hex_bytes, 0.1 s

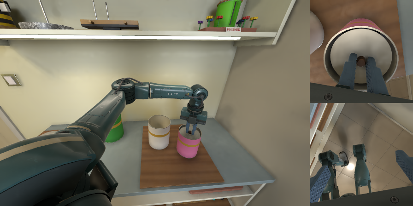R 374 210 23, 0 100 0, 76 0 -65, 110. L 180 367 404, 0 100 0, 90 0 -43, 17. Base. Head 41 27. Camera 512, 0 45 89, 100 0 0

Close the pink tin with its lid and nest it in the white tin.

8008008008008008000007FA7F479A800800800C73800800800800800
